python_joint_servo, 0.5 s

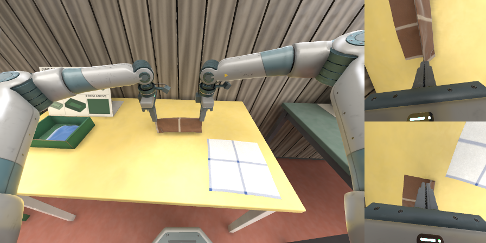R joints 112 26 -112 101 -81 72 -19, 635 -105 89, 15 0 -99, -99 -1 -15, 2. L joints 98 33 -93 103 89 -88 -20, 633 145 88, 15 1 -99, -99 -1 -15, 2. Torso joints 554. Base. Head 0 41. Camera 140 0 506, 75 0 -66, 0 -100 0
right.servo_j([1.954, 0.452, -1.962, 1.765, -1.420, 1.252, -0.331])
right.gripper.move(0.002)
left.servo_j([1.714, 0.582, -1.617, 1.799, 1.550, -1.529, -0.346])
left.gripper.move(0.002)
torso.move(0.554)
base.move(0.000, 0.000, 0.000)
head.move(-0.002, 0.722)

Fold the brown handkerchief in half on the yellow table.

right.servo_j([1.944, 0.448, -2.036, 1.845, -1.684, 1.132, -0.161])
right.gripper.move(0.004)
left.servo_j([1.673, 0.603, -1.656, 1.884, 1.298, -1.428, -0.253])
left.gripper.move(0.003)
head.move(-0.005, 0.722)
